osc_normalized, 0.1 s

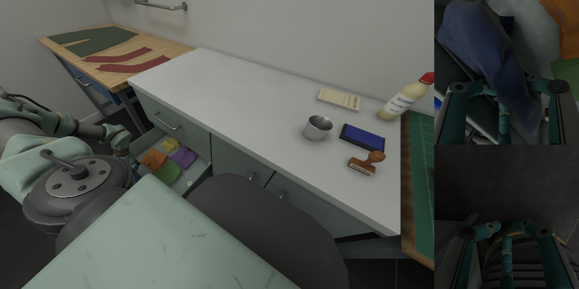R 132 -418 -20, 0 0 -100, -87 50 0, 24, tips 0 -20 147, 18 10 146, -17 10 147. L 98 598 100, -34 2 -94, 94 -4 -34, 24, tips 0 25 135, 13 -13 131, -12 -12 131. Base. Head 34 52. Camera 84 43 763, 51 35 -79, 57 -82 0

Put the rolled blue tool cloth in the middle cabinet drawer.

[0.000, 0.000, 0.000, 0.000, 0.000, 0.000, 0.66, 0.000, 0.000, 0.000, 0.000, 0.000, 0.000, 0.000, 0.000, 0.000, -0.013, -0.001, -0.026, 0.000, 0.000, 0.000, 0.87, 0.000, 0.000, 0.000, 0.000, 0.000, 0.000, 0.000, 0.000, 0.000, 0.000, 0.000, 0.000, 0.000, 0.000]
